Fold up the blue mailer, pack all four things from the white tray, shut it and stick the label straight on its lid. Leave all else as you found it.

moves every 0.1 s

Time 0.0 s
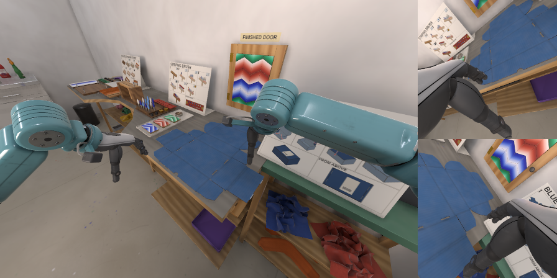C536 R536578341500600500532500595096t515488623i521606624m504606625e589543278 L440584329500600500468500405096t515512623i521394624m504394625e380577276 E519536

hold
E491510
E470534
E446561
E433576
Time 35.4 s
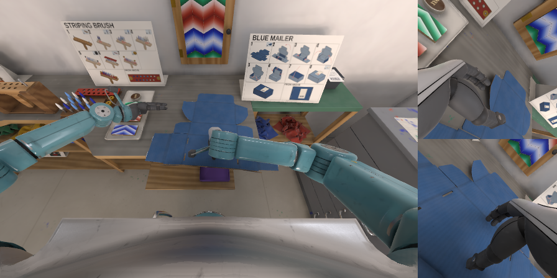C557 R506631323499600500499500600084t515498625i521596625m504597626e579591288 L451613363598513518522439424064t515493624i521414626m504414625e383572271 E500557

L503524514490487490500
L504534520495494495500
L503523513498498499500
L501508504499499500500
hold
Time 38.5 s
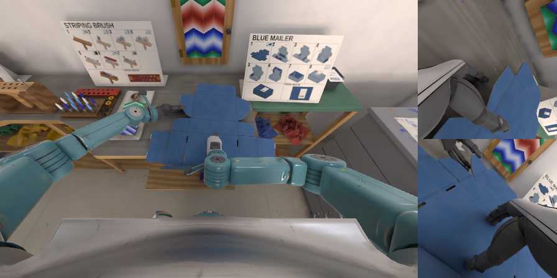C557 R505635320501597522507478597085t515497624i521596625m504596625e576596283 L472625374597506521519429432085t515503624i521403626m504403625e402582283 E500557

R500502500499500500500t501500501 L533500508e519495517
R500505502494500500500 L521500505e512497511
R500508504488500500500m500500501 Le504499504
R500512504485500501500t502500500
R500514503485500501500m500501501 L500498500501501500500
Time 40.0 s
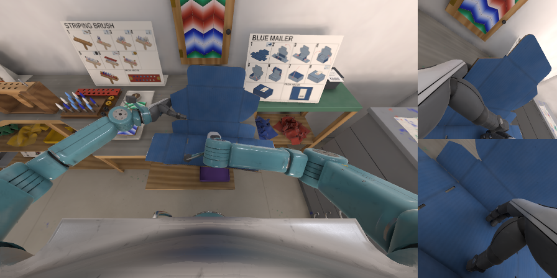C557 R504636321500600502507498600085t513496624i521597625m504595625e575594286 L479603348599510487490474404086t515503624i522402625m504402625e391586268 E500557

Rm501507501 L495519476516510506500e503516480
L494528489515513506500i499503501e514518493
L494534499514516506500
Rt508505501 L494535502513517507500
Rm501507501 L495533501510513507500
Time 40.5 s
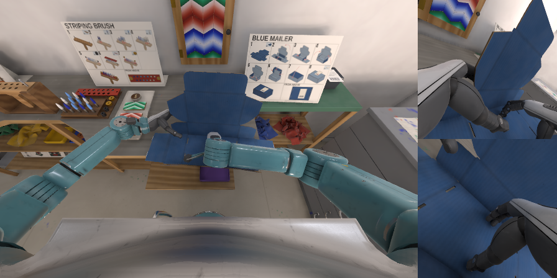C557 R504636321500600502507498600084t514497624i521597625m504595625e575594286 L476617339591529469467503406086t515503624i521402625m504403625e398594266 E500557

L496532499506509507500
L497531497502505507500
Rt508505501m501508501 L499529496500499507500i499505500
L504520494499487505500i499506500
Rt509505501 L509511491499477503500
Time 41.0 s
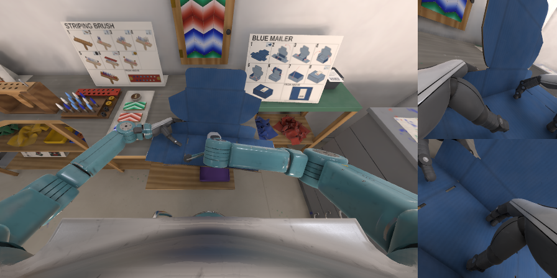C557 R504636321500600502507498600084t514497624i521597625m504595625e576594286 L474631338587541471467504406085t515503624i521404625m504403625e401597265 E500557

L511507490499479500500
Rm502508501 L511505493499487499500i500502501e491501485
L511505495499491499500
L511505495498492499500
L512505495498493498500i500501501
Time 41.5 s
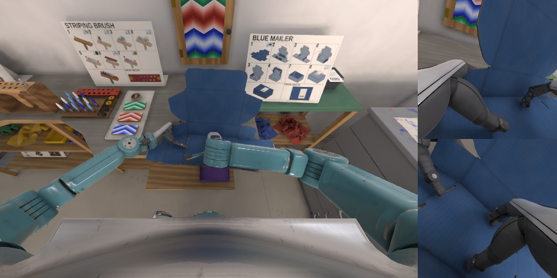C557 R505635321500600502507498600084t514497624i521597625m504596625e576594286 L477631337590543496493506400085t515503624i520405626m504403625e394595257 E500557

Rt509504501m502508501 L516505497498494499500
L516506496499494499500i501501500
Rt510504501 L516506498506499503500e496482524
L520505501514505509500i501501500e505492520
Rm501508501 L521503502512507508500
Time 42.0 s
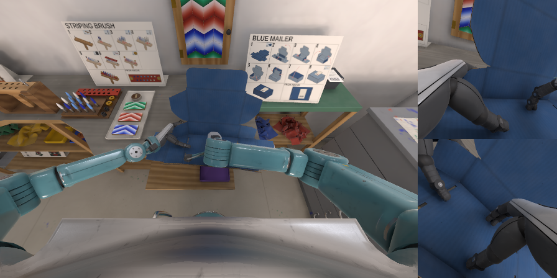C557 R505636322500600501507499600084t515498625i521597625m504598626e576594287 L479632338586550510501518402086t515503624i521403625m504403625e390586266 E500557

L517501499505505503500
Rt508504500
Li503504501
Rt508503500m501506500 L507499498
L506499498501502500500i503505501
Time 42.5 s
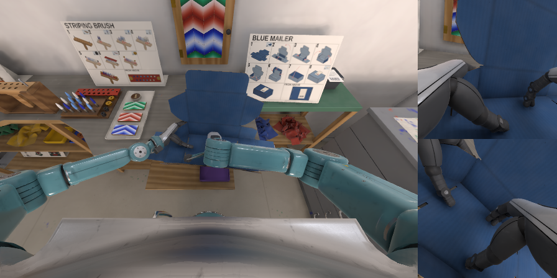C557 R505636321500600502507498600085t517498624i521597625m504598625e576594286 L482633338585552509498522402087t515503624i520401625m504403625e391587266 E500557

Rt507503501 Li503505501
Rt506503501m502506501 L505500498
Rm502505501 L506500497500502500500i503504501
L507502496500503500500
L506505496
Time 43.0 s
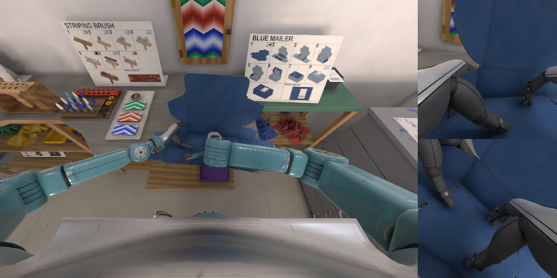C557 R505636321500600501507499600085t517497624i521597625m504597625e576594286 L482633338585552508496522402086t515503624i521403625m504403625e391588266 E500557

Rt505503500 L505508497e504505499
L505511497i502503502e504504501
R500509499 L505512497e504502504
R500495500t504503501m502504502 Lt495501500i500503501e503501503
R501478501499500501500 Lt492501500i499504501
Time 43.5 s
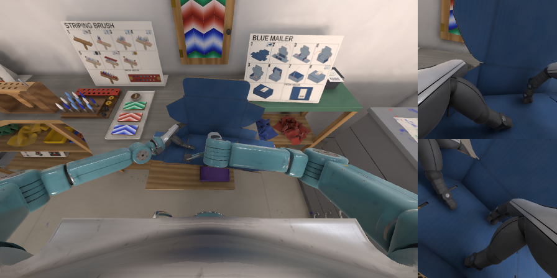C557 R505635321500600501507499600084t520500624i521597625m505601626e576594286 L483635337586551507495522402085t523503625i524403626m504403625e392587267 E500557

R506463502499498504500t497499500m500498500 Lt489501499
R515457501499495507500t495497499m499495499 Lt487501499i498502500
R525454503500492512500m498495499e544482499 L503506497t486501499i498502500
R534454504500491517500 Lt484501499
R541461498499492520500 Lt483501499i499500499
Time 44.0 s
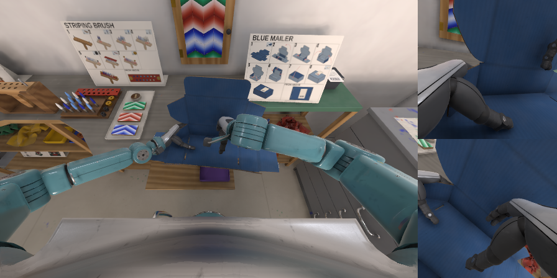C557 R514612322483598499497500600085t516497624i521597625m504597626e593586286 L483635337586551506495521402085t522504624i521405626m504403625e392588267 E500557

R546472491498493521500 Lt482500498
R550485483498495521500 Lt481500498i500499499
R551495478498497521500 Lt480500498
R550500477498499521500 Lt479500498i500499500
R547501478498499520500 Lt478500498i501499500
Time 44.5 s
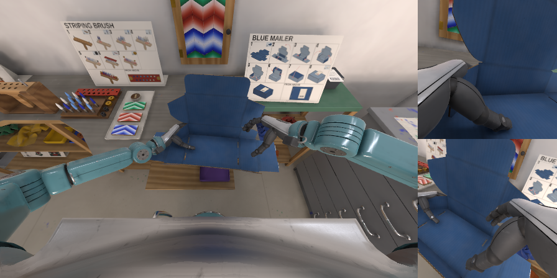C557 R538603312447585494489500599085t515497624i521597625m504596626e630567254 L483635337586551506495520402085t520503624i520404625m504403625e392588267 E500557

R536500484498499515500 Lt478500497
R518499493 Lt477500497
R504500499500500502500 Lt476500497i501500501
hold
Lt475500497
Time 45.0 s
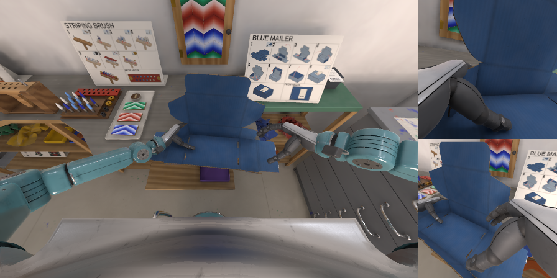C557 R547603308436577493488500599085t515497624i521597625m504596626e636550243 L483634337586551506495520402087t519504625i521401625m504403625e392588267 E500557

Lt474499496
R504507509499501504500t500507500i500494500m500495499 Lt473499496
R511519522499504511500m500490499 Li501502500
R515528531500506515500t500507500i500494500m500495500 Lt472499495i501503500
R514525528500505514500t499505500i500494500m500495500 Lt472499495
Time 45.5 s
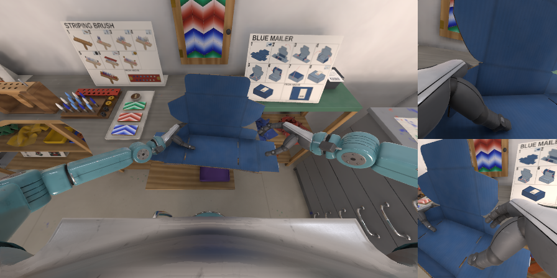C557 R551609316426567495493499600072t516503624i521591625m504589625e635555244 L483634337586550506495519402087t519504625i521402625m504403625e392588267 E500557

R511517521500504509500t500506500m500499500 Lt471498495
R509513516500504506500t500502500i500498500m500499500 L500509497
R507513514500503506500i500499500m500498500 Lt470498495i501501501
R508513514500503506500
R507513513500503506500
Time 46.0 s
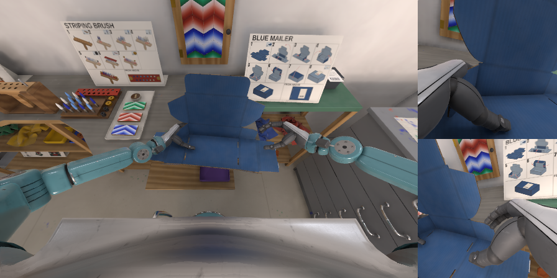C557 R555617325416555500500499600065t515507624i521586625m504586625e632565245 L483634337586550506496519402087t518504624i521402626m504403625e392588267 E500557

R507512513500503507500
R510518522500504510500 Lt471498495
R516529537500506515500
R516532549500507516500
R508523558500504512500
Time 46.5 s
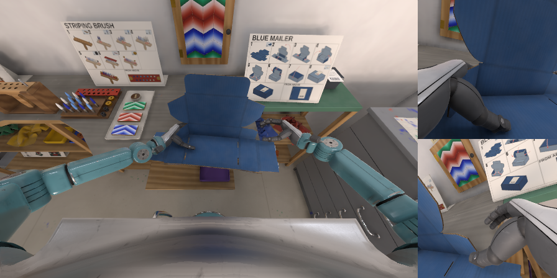C557 R561629344406534508508500600065t515507624i521586625m504586625e617591246 L483634338586550506496519402087t518505624i521402626m504403625e392588267 E500557

R491512547501502506500e468518542
R473506521500501502500 Li501503500
R471504494 Lt472497496
R480501477
R486499471 Lt472497496
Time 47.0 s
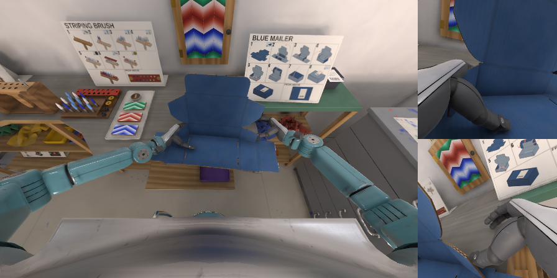C557 R551631346405530509509500600064t515507624i521586625m504586625e609597253 L483634337586550506496519402086t518504624i522404625m504403625e392588267 E500557

R483498471
R477499477 Li500499500
R471500485
R467500494
R466500502500500500500t500498501 Lt472498496
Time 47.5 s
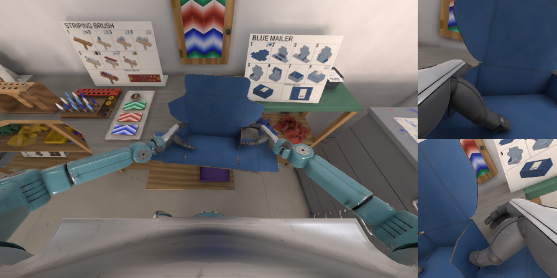C557 R538630337405531509509500600064t515508624i521586625m504586625e610597247 L483634337586550506495519402086t518504624i521403625m504403625e392588267 E500557

R469500511500504500500
R475502518500511500500 Lt473498496
R483502521500514500500 Lt473499496
R491502520500513500500
R497502515500509500500t500501500e497497514 Lt474499496
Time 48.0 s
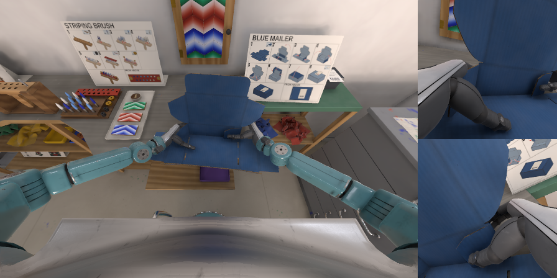C557 R527630347408530526528500596066t515506625i521586625m504586625e608596258 L483634337586550506495519402086t519504625i521403625m504403625e392588267 E500557

R499502507500504499500e498500505
R500501503t500503500
Rt500504500
R501501498500498500500t500505499 Lt475499496i501501501
R503500492500494500500
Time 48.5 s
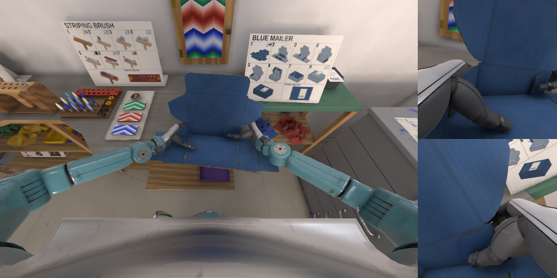C557 R527630347408531526527500596065t515506624i521586625m504586625e608596259 L483634337586550506495519402087t519504625i521401625m504403625e392588267 E500557

R505499487500491500500t500505500 Lt475499496
R506499485500490500500
R509499486500491500500 Lt475499496i500503501
R516498488500493500500
R523498491500494500500 Li500504500
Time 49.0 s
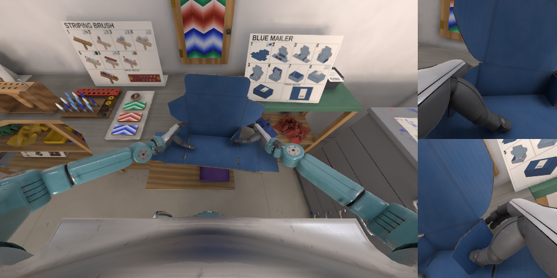C557 R532629339406531513513500599062t515510624i521586625m504586625e610597250 L483634337586550506496519402088t519505624i521401626m504403625e392588267 E500557

R528497493500496499500t500498500 Lt474498496
R532497495500498498500
R535497496499499498500 Lt473498496
R533497483499500496500
R527494460499500492500 Lt473498496
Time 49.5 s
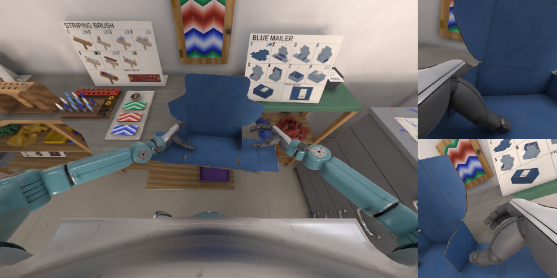C557 R549628334407535509509500600063t515508624i521586625m504586625e616592241 L483634337586550506495519402086t519505624i521404625m504403625e392588267 E500557

R519493443499500490500e533459459 Li501501501
R514494440499500491500e526459457 Lt472498496i501500501
R509497440499500492500e516465457 Lt472498496
R502501439499499493500
R496505437499499493500
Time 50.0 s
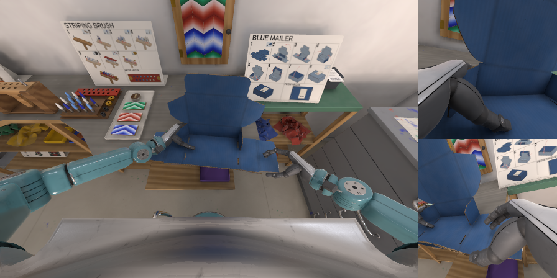C557 R556626298415552508509500600064t515508624i521586625m504586625e628572218 L483634337586550506496519402087t518504624i521402626m504403625e392588267 E500557

R492508436499500493500
R487511444502500494500 Li501503500
R478515472508500496500
R473515501512500498500
R482506521509499500500
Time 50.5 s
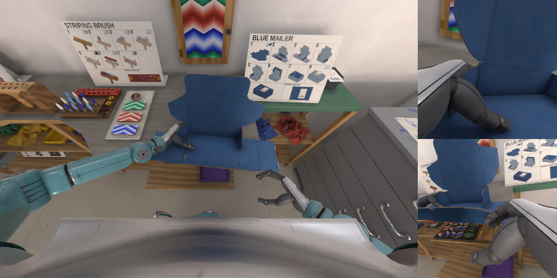C557 R546632283419557515510487599064t515508624i521586625m504586625e616577196 L483634337586550506495519402086t518504625i522404625m504403625e392588267 E500557

R493495529 Li500501500
R495490531 Lt473498496
R491489531e531490561
R484490528e519495556 Lt473498496
R477493522e508502549 Li500500501
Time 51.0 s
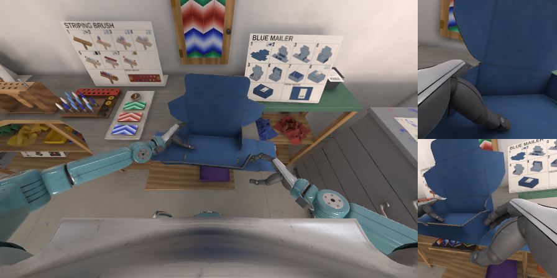C557 R540628298419556515509486599063t515508624i521585625m504586625e627577221 L483634337586550506495519402086t519504625i521404625m504403625e392588267 E500557

R472496515i500502500e499510538
R468499508i500503500e492517527
R467502499 Lt473498496i501501500
R469504492i501502501 Li501502500
R474506486
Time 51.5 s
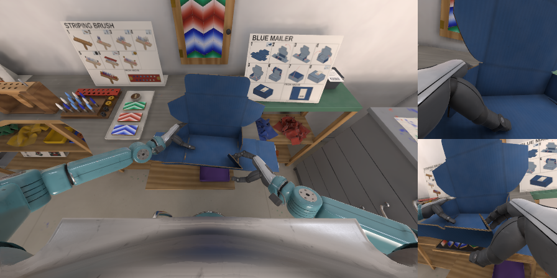C557 R525628299419556515509486599064t515508624i521588625m504586625e623585233 L483634337586550506495519402087t519504625i521402625m504403625e392588267 E500557

R483505488500500500500
R499500501i500498500 Lt474498496
R512497515499500500500
R518498522494500500500
R517500523491500501500
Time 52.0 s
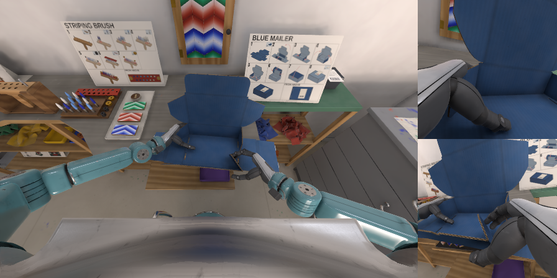C557 R527628302419557513509491599064t515508624i521587626m504586625e623585237 L483634337586550506495519402086t519504624i521403625m504403625e392588267 E500557

R517501519491500501500 Lt474499496
R517502512493500501500e511479516
R519501501496500500500e512478505
R523499493499500501500e513479490
R529498487500500503500e512480476 Li500501500
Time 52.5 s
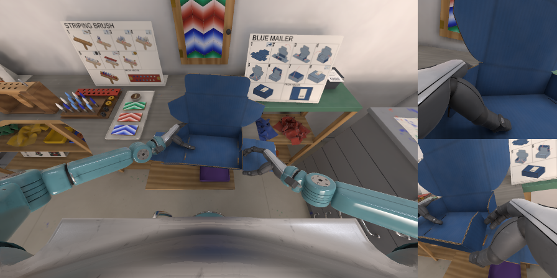C557 R538628304418556508510500600065t515507624i521587626m504586625e629574241 L483634337586550506495519402087t519504624i521403625m504403625e392588267 E500557

R529498487500500503500e510481474
R517500492
R505500498 Li500501501
R500500501
hold
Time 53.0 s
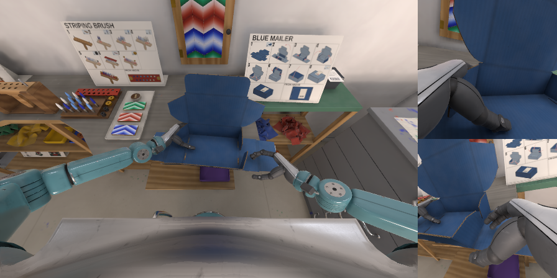C557 R544628301416554508510500600064t515507624i521587626m504586625e632569234 L483634337586550506495519402087t519504624i521402625m504403625e392588267 E500557

hold
R500501498501502504500t500504500i500498500m500496501
R501500494502504508500t500505500i500497500m500495501e490518468 Li501503500
R503501491502505509500t500505500i500496500m500495500e482524454
R508506492502507506500i500496500e486515464
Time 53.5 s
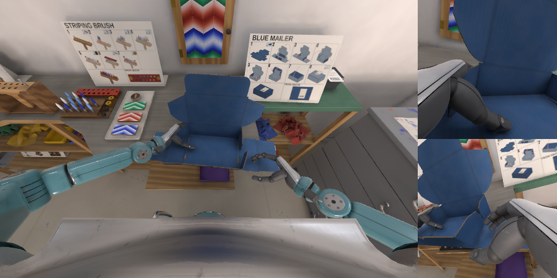C557 R544627298412546513514498599057t516511624i521584626m504582626e628575222 L483634337586550506495519402086t519504624i521403625m504403625e392588267 E500557

R509507491501507506500t499500500i500501500e499498490
R505503491502505508500t500505500i500498500m500498500
R505502489503506510500t500501500i500498500m500499500
R509505482505512517500t500504500m500499500
R512510474506516523500t500499500m500501500
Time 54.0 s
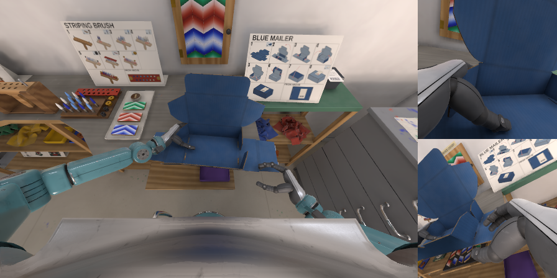C557 R549629291408524532533498594051t515515624i521581626m504579625e628574219 L483634337586550506495519402086t519504624i521404625m504403625e392588267 E500557

R511518476506514521500
R509527483504510515500 Li500500501
R506536494502505508500
R504538504
R504525520
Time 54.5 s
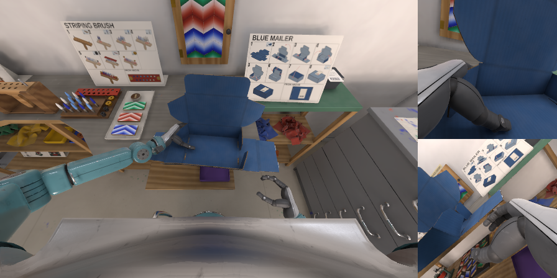C557 R553643286410504544544500590052t515514624i521581626m504580625e617588215 L483634337586550506495519402088t519504624i521401626m504403625e392588267 E500557

R504507530 Lt475498497
R503492526 Li500503500
R502482515500500499500 Li500503500
R501476507501499497500 Li500503500
R499473503502498494500
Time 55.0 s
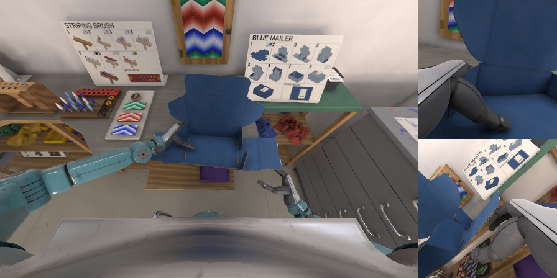C557 R554637296410507543543498590052t515514624i521580626m504580625e620587219 L483634337586550506495519402086t519504625i521404625m504403625e392588267 E500557

R495471500504496488500
R490471499506495482500i500500499 Li501501500
R486473499508494480500
R483475499508493481500 Li501500500
R481476501507493481500 Lt475499496
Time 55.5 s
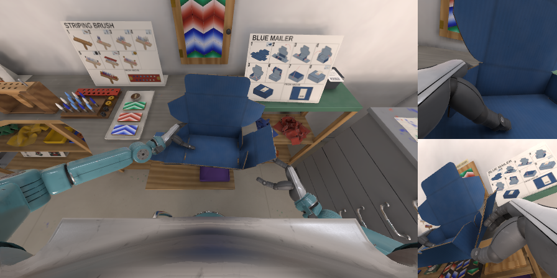C557 R548624295412532536529475592052t515514624i521581625m504580625e626577217 L483634337586550506495519402086t519504625i521404625m504403625e392588267 E500557

R479478502507494482500
R477481503506495484500e488510482
R475484503505495486500i501499501e473523470
R477487503505495489500e448537454 Li500500501
R481490502505496491500e433540453
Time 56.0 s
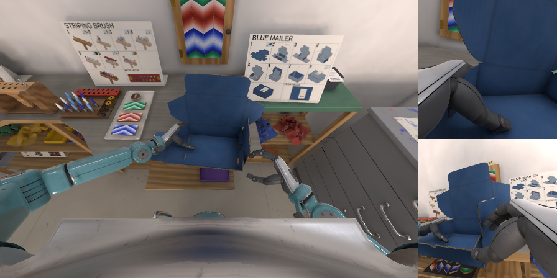C557 R537616296419549533514462591052t515514624i521580625m504580625e613586202 L483634337586550506495519402087t519504624i521403625m504403625e392588267 E500557

R484494502504497491500e437532469
R487498502500497490500e449523483 Li500502500
R492502502497498489500e459517491
R494507501502502493500i501501500e480506494
R493511501511506500500
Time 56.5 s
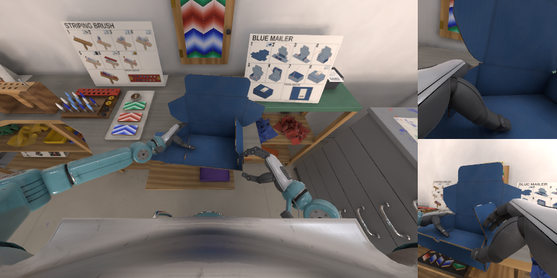C557 R532616297428559536506454589052t515514624i522580626m504580625e589597191 L484634337586550506495519402087t519504624i521402625m504403625e392588267 E500557

R494512502515506504500 Li501502500
R498510503515503504500e568485548
R500509504515501504500e553489552
R500507505517499504500i499500500e530497546
R500506507521495505500e516504545
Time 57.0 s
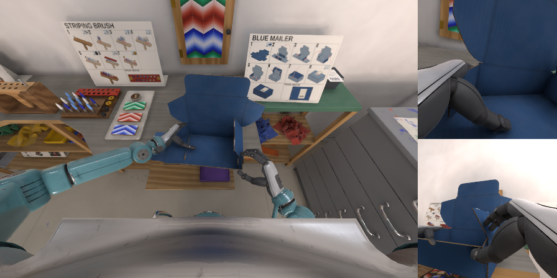C557 R530618299426541553514433572053t516513624i522581626m504580625e612592211 L483634337586551506495519402086t519504624i521404625m504403625e392588267 E500557

R501507509526490505500 Li500500501
R502508511530485506500t499500500 Lt476499496
R502508509526481503500i500499500
R498508507513481494500
R496508505502485487500t496500500 Lt475498497
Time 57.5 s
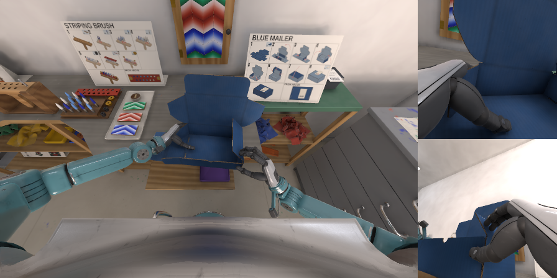C557 R530620302411515543504409541053t519514624i521581625m504581625e613596234 L483634337586550506495519402088t519505624i521401625m504403625e392588267 E500557

R496509504498489486500i500498500 Lt474498497
R497509503497491487500t494499500 Li500503500
R497509503497493489500t493499500m501498501
R498509503498495492500i501500500 Lt473498496
Rt493499499i500501500m501496500
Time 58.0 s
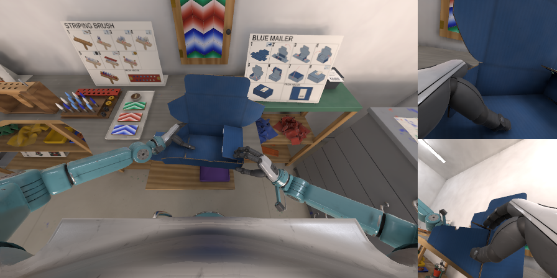C557 R528624303411534529480412542053t517514625i521580626m504583626e618591241 L483634337586550506495519402086t518504625i521403625m504403625e392588267 E500557

R501505502499499498500m500495500
Rt493499499
Rt493498500m500494500
Rt492498500m500494499
hold
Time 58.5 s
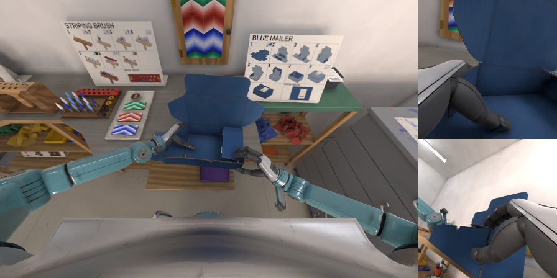C557 R528624303411535528479412543052t515514624i521580625m504581626e618591241 L483634337586550506495519402086t518504625i521403625m504403625e392588267 E500557

Lt474499496i501500501
Rm500495499
R503503501498500497500t494496500i500502500m500497499
R504500500490500490500t494495500
R505498498484500483500m500498499 Lt474499496i501503500
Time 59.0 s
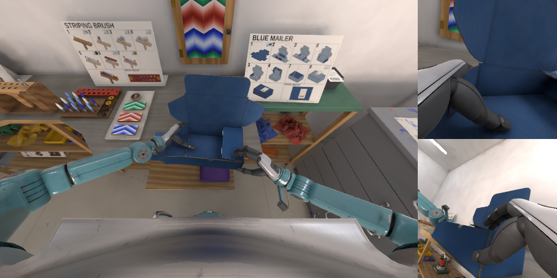C557 R528623302414545525471418550057t511510625i521582626m505582625e621588241 L483634337586550506495519402088t518504625i521401626m504403625e392588267 E500557

R506495498484496480500t498497499 Li500504500
R506494500487491479500t502499500i500499500m499498500
R506495503491488479500t505505500i500496500m500497500e516461529 Li500502500
R506496505498486481500t505507500i500495500m500496500e509466531
R506497506504483483500e504471531
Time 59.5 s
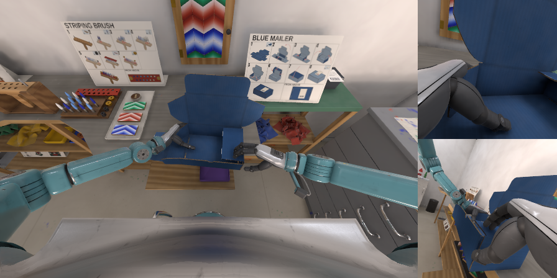C557 R531621302432574504439441553054t513512624i521579626m504584625e630569252 L483634337586550506495519402086t518504625i521404625m504403625e392588267 E500557

R505499506504485487500t502499500i500503500m500499500e501478525 Li501500500
R504501504502492493500e500489512
Rm499498500 Li500499500
hold
hold
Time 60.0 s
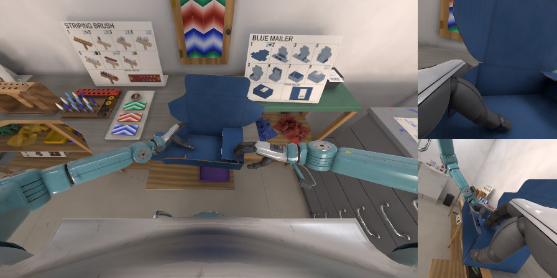C557 R533621303441581499426447540057t515512624i521582626m504585626e630564258 L483634337586550506495519402086t519504625i521403625m504403625e392588267 E500557

R499500503501497495500t500505500i500495500m499499500 Li500500501
R498499504503494491500t500511500i500489500m499500500
R497497505502493490500t500504500i500498500m500499500
R497497505501493490500t500504500i500500499m500498500
R497498504501494491500t500506499i500498499m500493499 Li501503500
